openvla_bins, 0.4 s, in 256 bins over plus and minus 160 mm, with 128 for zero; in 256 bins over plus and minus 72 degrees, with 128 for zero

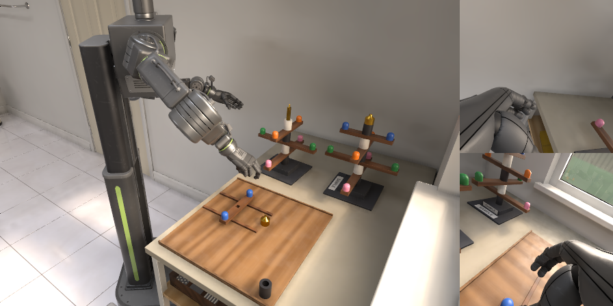R 64 68 1113, 15 71 69, 88 23 -42, 47, tips 13 10 104, 20 69 105, 5 69 105, -8 34 56, -18 33 50. L 25 -218 1499, 65 72 -25, -59 26 -77, 81, tips 13 10 103, 18 -89 104, 3 -90 105, -11 -90 102, -24 -88 86. Base. Camera 742, -1 -87 -49

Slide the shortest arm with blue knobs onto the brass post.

102 182 118 126 134 134 150 128 128 128 128 128 128 128 128 128 128 128 128 128 128 128 128 128 128 128 128 128 255 128 128 128 128 128 128 128 128 128 128 128 128 128 128 128 128 128 128
